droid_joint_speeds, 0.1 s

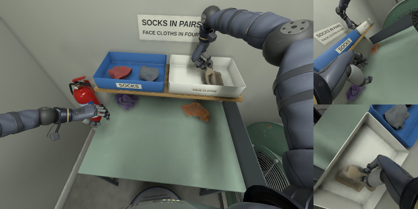R joints 104 22 -125 42 -62 82 117, 655 -314 1222, -15 -62 -77, 18 75 -64, 3, tips 15 32 125, 21 49 125, 7 50 125, -12 47 122, -27 49 109. L joints 86 64 -125 93 1 35 61, 486 230 1062, 13 -40 -91, -29 86 -42, 40, tips 15 -19 124, 21 -74 125, 4 -75 125, -13 -75 122, -28 -77 109. Torso joints 912. Base. Head -6 52. Camera 125 -7 1617, 62 -6 -78, -10 -100 0

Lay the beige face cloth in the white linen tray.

[0.00, -0.04, -0.02, 0.11, -0.04, -0.08, 0.17, 1.00, 0.000, 0.000, 0.000, 0.000, 0.000, 0.000, 0.000, 0.000, 0.000, 0.000, 0.000, 0.000, 0.000, 0.000, 0.000, 0.01, 0.01, -0.01, 0.03, -0.01, -0.02, 0.00, 0.58, 0.000, 0.000, 0.000, 0.000, 0.000, 0.000, 0.000, 0.000, 0.000, 0.000, 0.000, 0.000, 0.000, 0.000, 0.000, 0.000, 0.000, 0.000, 0.00, 0.00, 0.00]
